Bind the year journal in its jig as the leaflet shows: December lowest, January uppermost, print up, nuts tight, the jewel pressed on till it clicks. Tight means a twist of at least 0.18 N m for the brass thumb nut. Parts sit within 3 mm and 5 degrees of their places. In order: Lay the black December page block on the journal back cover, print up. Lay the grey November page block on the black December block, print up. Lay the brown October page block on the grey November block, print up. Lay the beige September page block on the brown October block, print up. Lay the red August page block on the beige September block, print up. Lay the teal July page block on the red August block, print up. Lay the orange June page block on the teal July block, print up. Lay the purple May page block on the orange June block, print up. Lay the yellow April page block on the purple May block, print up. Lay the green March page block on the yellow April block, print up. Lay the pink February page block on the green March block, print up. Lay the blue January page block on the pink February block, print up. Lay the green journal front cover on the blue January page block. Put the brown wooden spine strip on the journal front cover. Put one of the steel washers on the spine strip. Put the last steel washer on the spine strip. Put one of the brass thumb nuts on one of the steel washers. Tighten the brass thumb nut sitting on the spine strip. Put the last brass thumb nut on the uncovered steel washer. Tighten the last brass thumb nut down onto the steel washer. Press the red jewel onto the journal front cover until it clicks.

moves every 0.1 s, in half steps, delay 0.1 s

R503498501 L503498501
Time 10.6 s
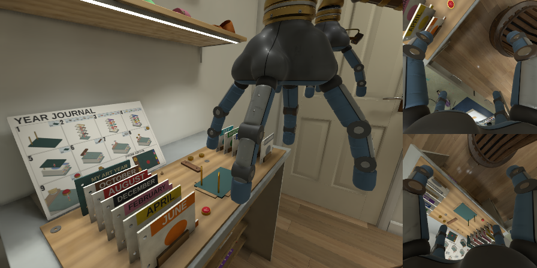C517 R587506400500600500439500421195t500390679i609500679m500609679r391500679e682461366 L526526321500600500561500579195t500610679i610500679m500390679r390500679e627467301

R504504500 L503502501
R504514500e500514500 L503512501e498514501
R503518501e498522501 L504518500e500522500
R503512501e496518502 L504514500e500518500
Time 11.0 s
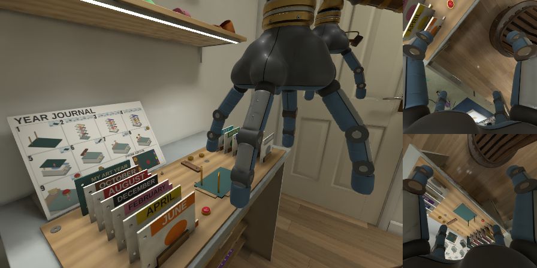C517 R587509400500600500439500421195t500390679i609500679m500609679r391500679e682462365 L526528321500600500561500579195t500610679i610500679m500390679r390500679e627468301

hold
hold
hold
hold
Re501504511
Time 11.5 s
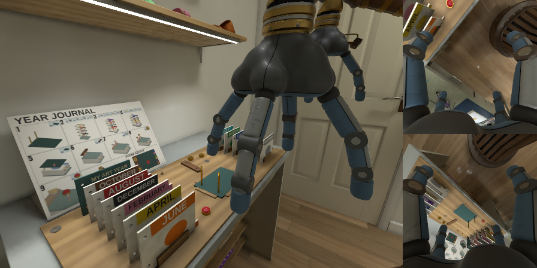C517 R587510400500600500439500421195t500390679i609500679m500609679r391500679e682464366 L526529321500600500561500579195t500610679i610500679m500390679r390500679e627470301

Re505510527
Re506510529
hold
hold
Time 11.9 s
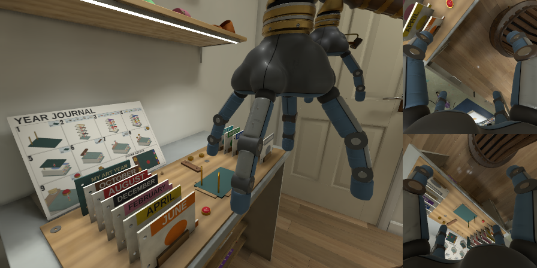C517 R587510400500600500439500421195t500390679i609500679m500609679r391500679e683465370 L526529321500600500561500579195t500610679i610500679m500390679r390500679e627470301

hold
hold
B502504500
B505514499
B509525499
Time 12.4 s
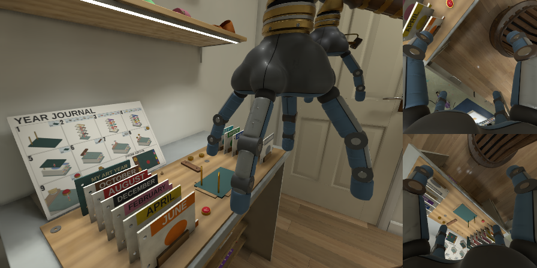C517 R586509400500600500439500421195t500390679i609500679m500609679r391500679e682465370 L526529320500600500561500579195t500610679i610500679m500390679r390500679e627470300

B513535498
B517543498
L495502494 B519549498
B520551498
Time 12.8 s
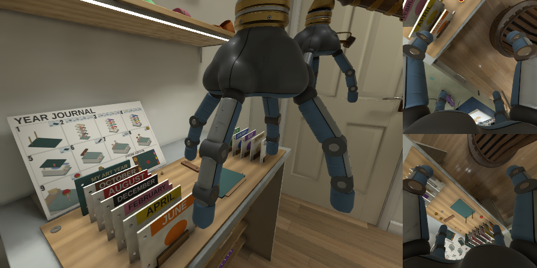C517 R574509393500600500439500421195t500390679i609500679m500609679r391500679e669465362 L513529313500600500561500579195t500610679i610500679m500390679r390500679e614470293

B520551497
B519549497
B517545498
B514538498
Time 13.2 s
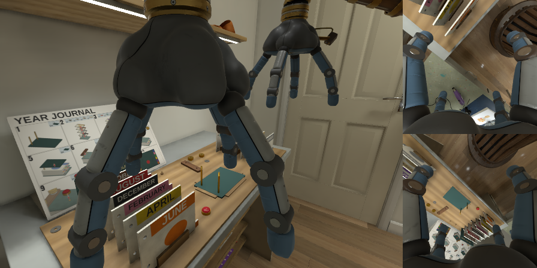C517 R553510380500600500438500421195t500390679i609500679m500609679r391500679e649465349 L491529302500600500562500579195t500610679i610500679m500390679r390500679e593470281

B511529499
B507518499
hold
hold
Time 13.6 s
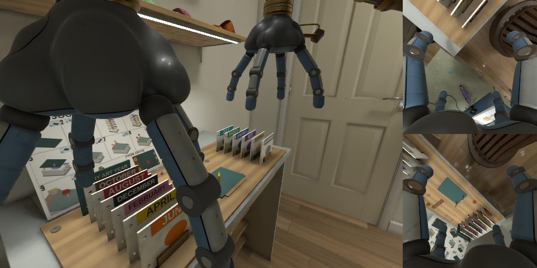C517 R541510373501600500438501422195t500390679i609500679m500609679r391500679e638465342 L479529295501600500562499578195t500610679i610500679m500390679r390500679e581470273

hold
hold
hold
hold
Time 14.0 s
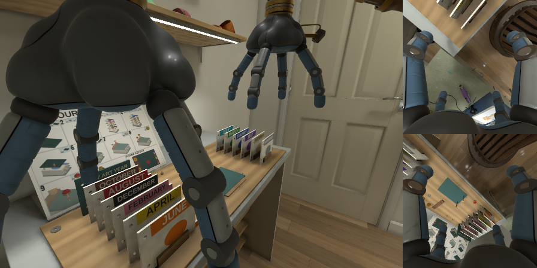C517 R543509374500600500438500422195t500390679i609500679m500609679r391500679e638465342 L480528296500600500562500578195t500610679i610500679m500390679r390500679e581470273

hold
hold
hold
hold
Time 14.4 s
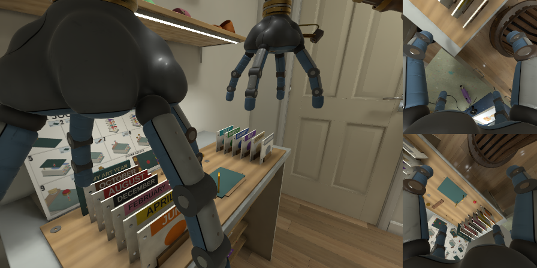C517 R541510373500600500438500422195t500390679i609500679m500609679r391500679e637465342 L479529295500600500562500578195t500610679i610500679m500390679r390500679e580470273

L503498510500512500500
L499498519500526500500
L497498529500540500500
L497498536500552500500
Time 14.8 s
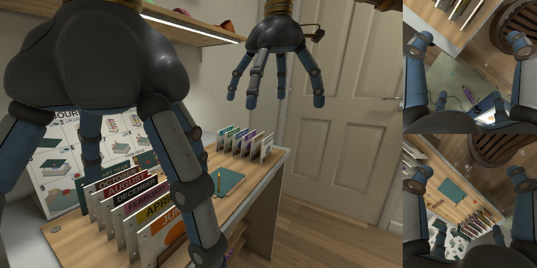C517 R542509374500600500438500422195t500390679i609500679m500609679r391500679e637465342 L479529297500600500569500572195t500610679i610500679m500390679r390500679e580470274

L495498541500560500500
L497498545501564502500
L499498546501564502500
L499498546500564500500
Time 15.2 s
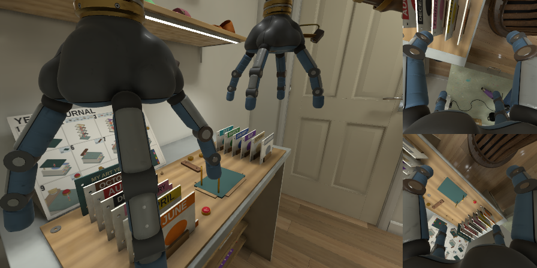C517 R542510374500600500438500422195t500390679i609500679m500609679r391500679e637465342 L478529306500600500594500535195t500610679i610500679m500390679r390500679e577470275

L497498545500562500500
L496498543500562500500
L497498545500564500500
L497498545500564500500
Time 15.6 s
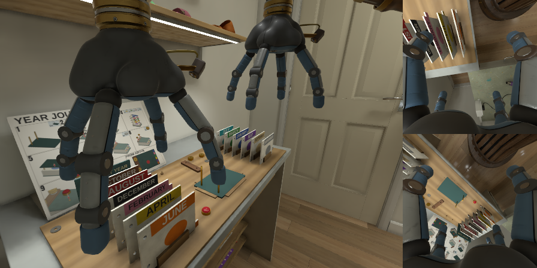C517 R542510374500600500438500422195t500390679i609500679m500609679r391500679e637465342 L477529316500600500599500487195t500610679i610500679m500390679r390500679e573471277

L497498545501564502500
L499498544501562502500
L497496545500562500500
L497498545500564500500
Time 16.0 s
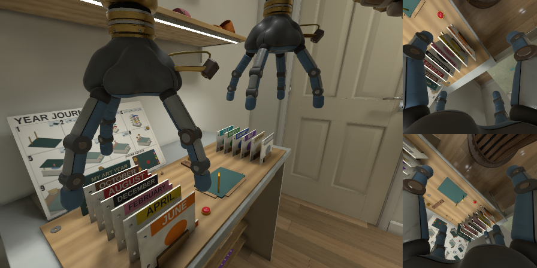C517 R542510374500600500438500422195t500390679i609500679m500609679r391500679e637465342 L475529325500600500581500441195t500610679i610500679m500390679r390500679e569471280

L497500545500564500500
L497498545500562500500
L499498541500558500500
L499496537501552502500
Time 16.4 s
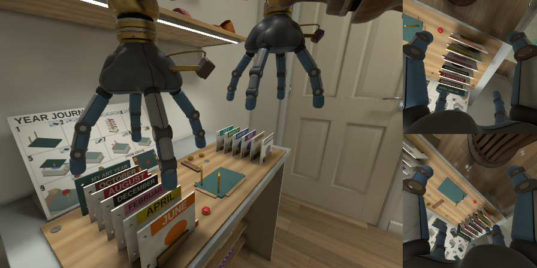C517 R542510374500600500438500422195t500390679i609500679m500609679r391500679e637465342 L474529335500600499544499410195t500610679i610500679m500390679r390500679e564470284

L499496528500540500500
L502498517500524500500
L502498508501512502500
L502498504
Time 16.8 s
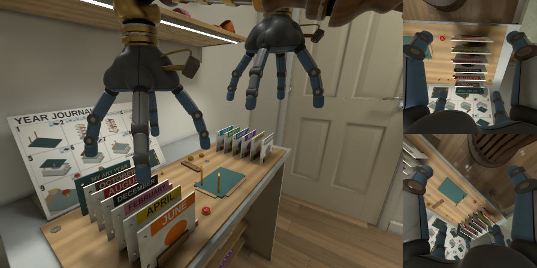C517 R542510374500600500438500422195t500390679i609500679m500609679r391500679e637465342 L473529341500600499514499401195t500610679i610500679m500390679r390500679e561470287

L503498501500502500500
L503498501
hold
hold
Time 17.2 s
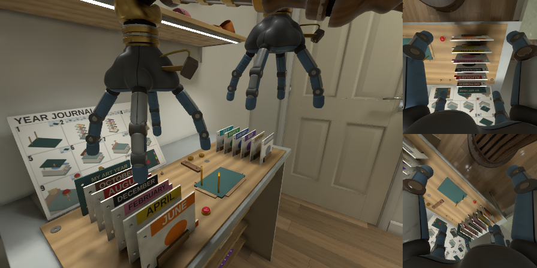C517 R542510374500600500438500422195t500390679i609500679m500609679r391500679e637465341 L473529342500600500511500401195t500610679i610500679m500390679r390500679e561470287

hold
hold
L504496500
hold
hold
L504498500
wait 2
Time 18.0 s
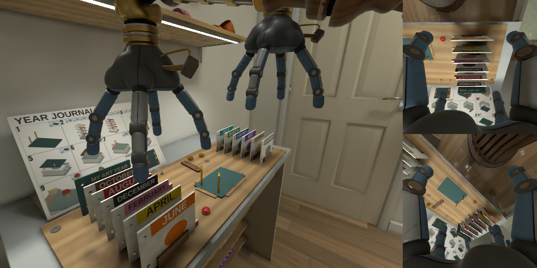C517 R542510374500600500438500422195t500390679i609500679m500609679r391500679e637465342 L473529342500600500511500401195t500610679i610500679m500390679r390500679e562470287

hold
R506502503
R509508509500502500500
R513512516501504497500e502504512
R517516523500506496500e504506520
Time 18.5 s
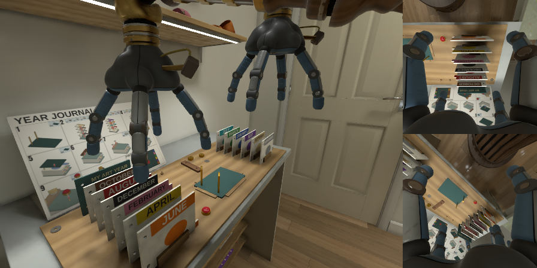C517 R543511375501600500437500422195t500390679i609500679m500609679r391500679e638465341 L473529342500600500511500401195t500610679i610500679m500390679r390500679e562470287

R521522530500508496500e507506521
R524526537500508496500e510508522
R529528541502510495500e511508526
R530530547502512495500e512508530
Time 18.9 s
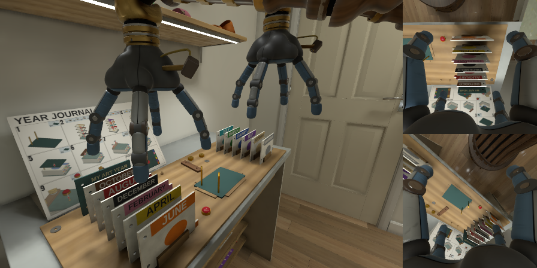C517 R547516382504600500433503426195t500390679i609500679m500609679r391500679e639466345 L473529342500600500511500401195t500610679i610500679m500390679r390500679e562470287

R531532554502514495500e511508533
R533530562502514495500e511510537
R533530566503516496500e510510540
R532528569503518496500e509508543
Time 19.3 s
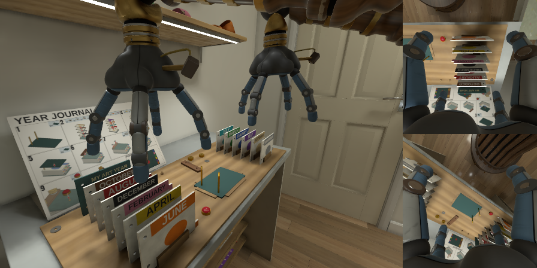C517 R553523394508600501425507434195t500390679i609500679m500609679r391500679e642468351 L473529342500600500511500401195t500610679i610500679m500390679r390500679e562470287

R531524574503518496500e506508545
R530522577503518496500e504506546
R526520579504518498500e502506546
R524514578504520500500e501504545
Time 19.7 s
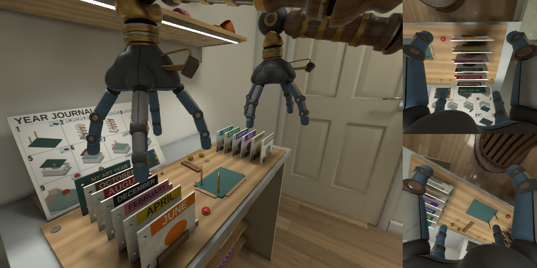C517 R560529411511599501417510445195t500390679i609500679m500609679r391500679e644470360 L473529342500600500511500401195t500610679i610500679m500390679r390500679e562470287

R521510577503520501500e498504542 L502498499
R517506575501520502500e495504541
R514504572502520504500e492502540
R510502570502520504500e491500539
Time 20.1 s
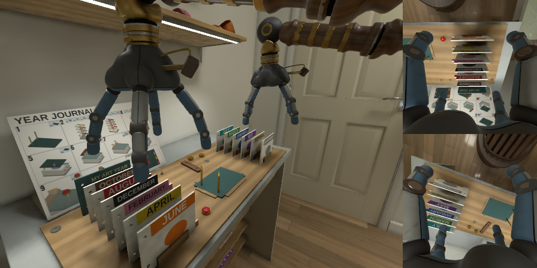C517 R563531428510600501409509459195t500390679i609500679m500609679r391500679e644470369 L473529342500600500511500401195t500610679i610500679m500390679r390500679e562470287

R508498566502520504500e489500535
R504496559503518505500e487500532
R502494555503518505500
R501494549501516506500
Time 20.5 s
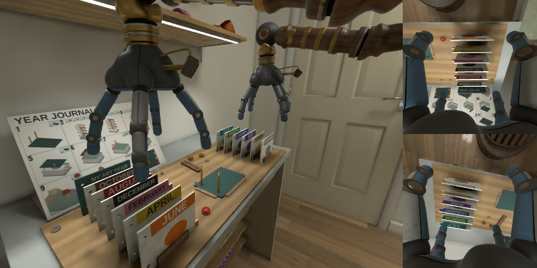C517 R564531442507600501404507472195t500390679i609500679m500609679r391500679e642471376 L473529342500600500511500401195t500610679i610500679m500390679r390500679e562470287

R500494543501514506500
R499494537500512504500
R498494530500512504500
R497494524500510504500
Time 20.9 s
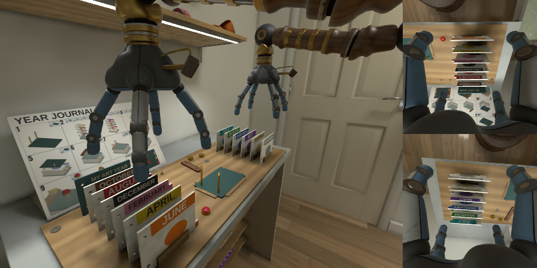C517 R563530451503600500402503483195t500390679i609500679m500609679r391500679e639470381 L473529342500600500511500401195t500610679i610500679m500390679r390500679e562470287

R499494519500506504500
R500494513500506504500
R499496507
R499498503
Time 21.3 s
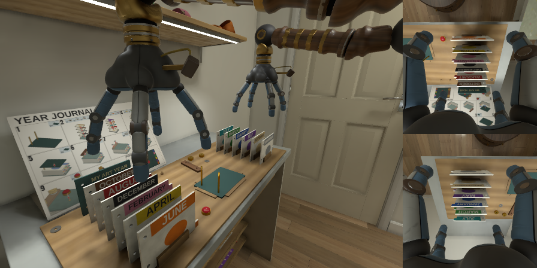C517 R563529455500600500401500489195t500390679i609500679m500609679r391500679e638470383 L473529342500600500511500401195t500610679i610500679m500390679r390500679e562470287

hold
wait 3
R504498498
hold
R503498496
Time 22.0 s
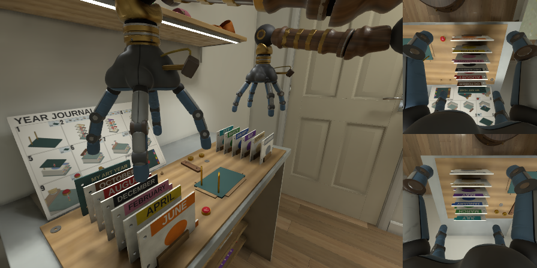C517 R563529455500600500401500488195t500390679i609500679m500609679r391500679e638470384 L473529342500600500511500401195t500610679i610500679m500390679r390500679e562470287

hold
hold
R502498499
R503500496500508500500t500505500i495500500m500495500r505500500 L502500499t500494500i494500500m500506500r506500500
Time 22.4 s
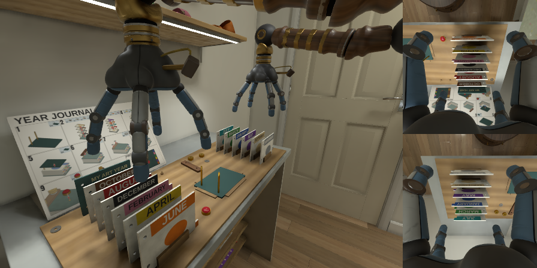C517 R563529455500600500401500488195t500390679i609500679m500609679r391500679e638470383 L473529342500600500511500401195t500610679i610500679m500390679r390500679e562470287

R503504494500520500500t500511500i489500500m500489500r511500500 L501504502t500489500i489500500m500511500r511500500
R502508490500530500500t500506502i492500503m500492503r508500503 L499508503t500489500i488500500m500512500r512500500
R502510487500540500500t500498500i501500500m500501500r499500500 L497508504t500491500i489500500m500511500r511500500
R503512485500548500500t500500499i498500499m500498499r502500499 L497508504t500494500i489500500m500511500r511500500
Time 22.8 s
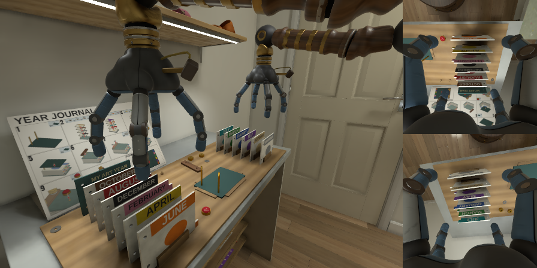C517 R563531454500600500400500506183t500398680i601500681m500601681r399500681e638470383 L473530343500600500511500401175t500598679i597500679m500403679r403500679e561470287

R502512483500550500500i500500498m500500498r500500498 L498510505t500495500i489500500m500511500r511500500
R504514482500550500500t500504499i498500499m500498499r502500499 L498514505t500494500i489500500m500511500r511500500
R504514482501552502500t500508502i490500502m500490502r510500502 L497516506t500493500i489500500m500511500r511500500
R504514482501552502500t500517503i475500504m500475504r525500504 L497516506t500492500i489500500m500511500r511500500
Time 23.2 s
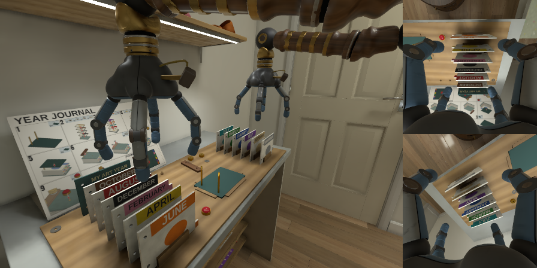C517 R563534450501600500410501544179t500400679i600500679m500600679r400500679e640470380 L472533344500600500511500401153t500590679i584500679m500416679r416500679e560470288

R502512483500552500500t500500501i498500500m500498500r502500500 L495518507t500492500i488500500m500512500r512500500
R503514485500552500500t500493498i509500498m500509498r491500498 L494520510t500491500i488500500m500512500r512500500
R503514485500552500500i514500497m500514497r486500497 L494520510t500491500i488500500m500512500r512500500
R504514482498552501500 L494522510t500491500i488500500m500512500r512500500
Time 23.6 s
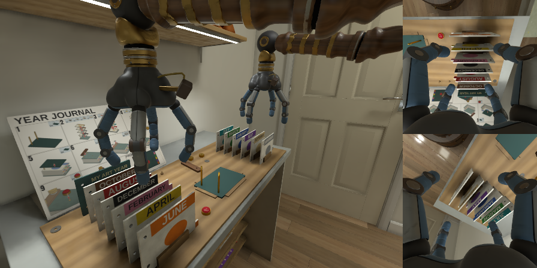C517 R563537447500600500435500576172t500403680i595500680m500595680r405500680e641470378 L471538346500600499511499401128t500579679i569500679m500431679r431500679e559469290

R504514482501552502500 L494522510t500491500i488500500m500512500r512500500
R503512485501548502500 L495522512t500489500i488500500m500512500r512500500
R503510485500544500500 L495522512t500488500i487500500m500513500r513500500
R502510487500538500500 L494520510t500488500i487500500m500513500r513500500
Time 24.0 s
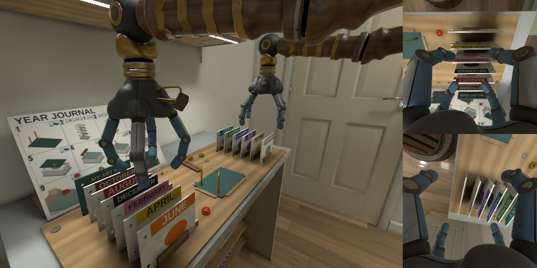C517 R564540444500600500468500595178t500401679i598500679m500598679r402500679e643471375 L469543349500600499511499401100t500566679i555500679m500445679r445500679e557469292

R502508490500530500500 L492520511t500487500i487500500m500513500r513500500
R502504492500520500500 L494520510t500487500i487500500m500513500r513500500
L496518509t500487500i487500500m500513500r513500500
L498516508t500487500i494500500m500506500r506500500
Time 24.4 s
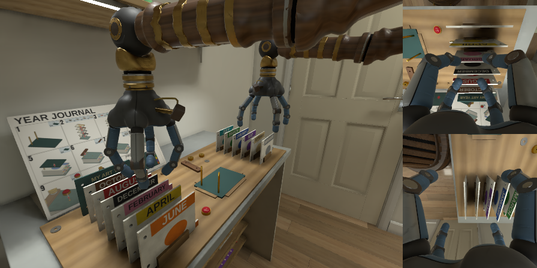C517 R564542442501600500488500599178t500401679i598500679m500598679r402500679e644471374 L467548351500600499511499401068t500549679i539500679m500461679r461500679e554468294

L497514506t500487499i494500499m500506499r506500499
R502500499 L497512506t500493499i497500499m500503499r503500499
L498510505t500495498i488500496m500512496r512500496
R502498499500502500500 L499508503t500499500i499500500m500501500r501500500
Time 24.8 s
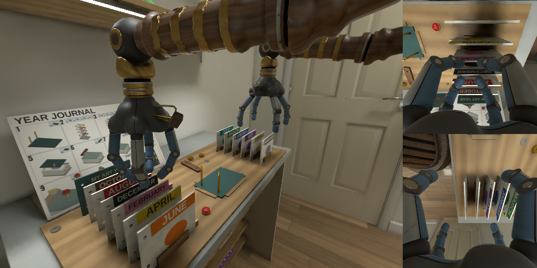C517 R564542442500600500488500599178t500401679i598500679m500598679r402500679e644471374 L466551353500600499511499401047t500535678i531500679m500469679r469500679e552468295

R502498499 L499506503t500497501i501500501m500499501r499500501
L499506503
L499504503t500498499i497500499m500503499r503500499
L499502503t500498500i501500500m500499500r499500500
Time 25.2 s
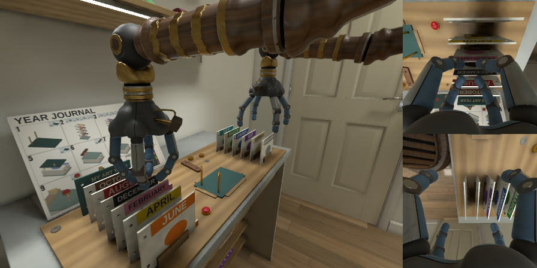C517 R564542442500600500489500599178t500401679i598500679m500598679r402500679e644471374 L465553354500600500511500401042t500532679i530500679m500470679r470500679e551468296

hold
hold
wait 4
L501500497
hold
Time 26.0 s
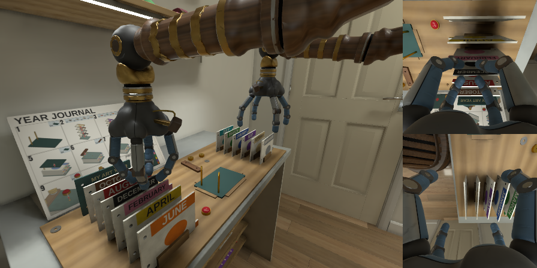C517 R564542442500600500489500599178t500401679i598500679m500598679r402500679e644471374 L465553354500600500511500401041t500530679i531500679m500469679r469500679e551467296

hold
hold
L484500495500498500500t500495500i496500500m500504500r504500500
L466502491
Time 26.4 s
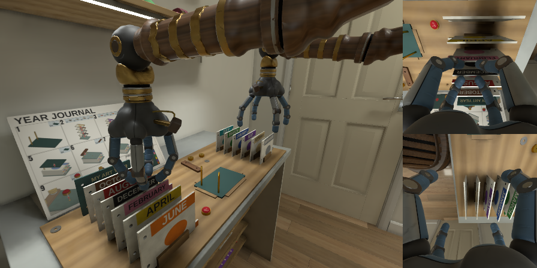C517 R564542442500600500489500599178t500401679i598500679m500598679r402500679e644471374 L465554354500600500511500401041t500530679i531500679m500469679r469500679e551467296

L461512491t500495500i495500500m500505500r505500500
L467522493502500499500t500495500i495500500m500505500r505500500
L481528494t500495500i495500500m500505500r505500500
L494528497t500495500i495500500m500505500r505500500
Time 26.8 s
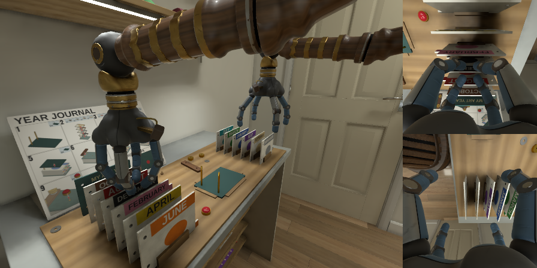C517 R564542442500600500489500599178t500401679i598500679m500598679r402500679e644471374 L457558353501600500512500401028t500523679i525500679m500475679r475500679e545466300

L504518498t500495500i495500500m500505500r505500500
Lt500495500i495500500m500505500r505500500
Lt500495500i495500500m500505500r505500500
L502500499t500494500i495500500m500506500r506500500
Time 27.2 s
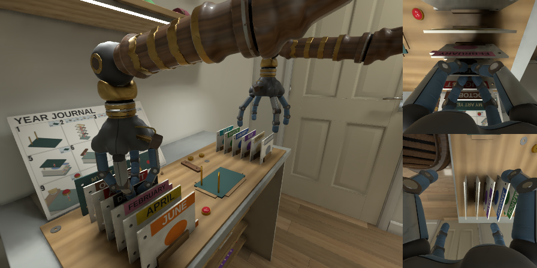C517 R564542442500600500489500599178t500401679i598500679m500598679r402500679e644471374 L456561352501600500512500401017t500517679i520500679m500480679r480500679e544465301

Lt500494500i494500500m500506500r506500500
Lt500499500i494500500m500506500r506500500
L502500499i494500499m500501499r500500499
L504498498t500495498i496500498m501506497r506501497
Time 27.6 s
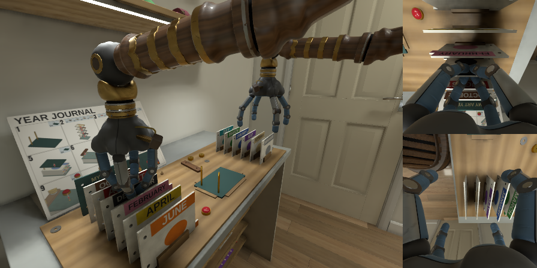C517 R564542442500600500489500599178t500401679i598500679m500598679r402500679e644471374 L456561352500600500512500401009t500514680i514500680m499485681r485499681e544465301

L504478498t500489495i489499493m501513493r513501493
L504456503t500484491i482499488m501520488r521501488
L518444522t500484490i479500486m501522486r523502486
R501498497499498503500 L538444545i480500487
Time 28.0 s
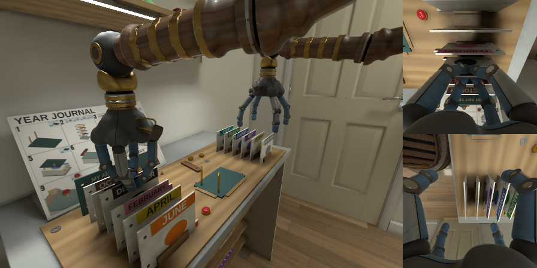C517 R564542442501600500489500599178t500401679i598500679m500598679r402500679e644471374 L457557353500600500512500401005t500511679i512500679m499487679r487499679e545466300

R492496489501492511500 L555450564i481500488m502521487
R484494479504484520500 L562456573r521503487
R477494469505476527500 L566458576
R471492463506472533500 L566460576499498498500
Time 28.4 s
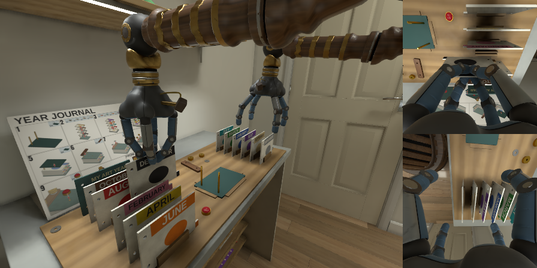C517 R561541439490600501480497598178t500401679i598500679m500598679r401500679e646471371 L469545368500600500512500401004t500511679i511500678m499487679r487498679e549466300

R465492455506470537500 L567464575499490494500
R461492453508468541500 L568468572500478487500
R460492451510464544500 L567478562497466477500
R458492452508462545500 L563486550496454471500
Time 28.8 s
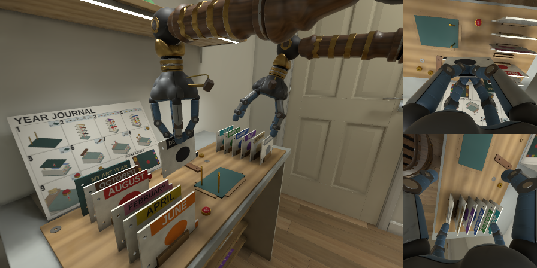C517 R551539429463593501460483590178t500401679i599500679m500599679r401500679e654469360 L484537384506600499524498403004t500511679i511500678m499487679r487498679e550465305

R458492452508464545500 L561490542494450467500i481499488m503521487r521504486
R458492452508464545500 L559492539495450466500
R457492450507464546500 L557494538495448466500
R456494451507464546500e503500501 L558494537495448466500
